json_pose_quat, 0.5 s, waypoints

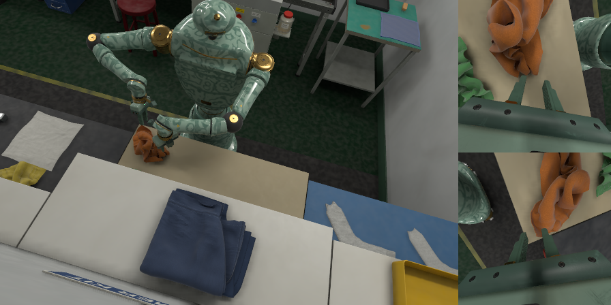R 381 -268 73, 32 9 -94, 95 -6 31, 29. L 491 -99 78, -1 -7 -100, -82 57 -4, 34. Base. Camera 1011 243 1198, -46 -3 -89, -26 96 10
{"right": {"position": [0.381, -0.268, 0.073], "rotation": [0.078, 0.713, 0.681, 0.147], "gripper": 0.029}, "left": {"position": [0.491, -0.099, 0.078], "rotation": [0.021, 0.460, -0.887, 0.031], "gripper": 0.034}, "base": [0.000, 0.000, 0.000]}

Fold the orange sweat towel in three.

{"right": {"position": [0.396, -0.268, 0.035], "rotation": [0.086, 0.711, 0.680, 0.156]}, "left": {"position": [0.490, -0.105, 0.023], "rotation": [0.003, 0.459, -0.889, 0.003]}}
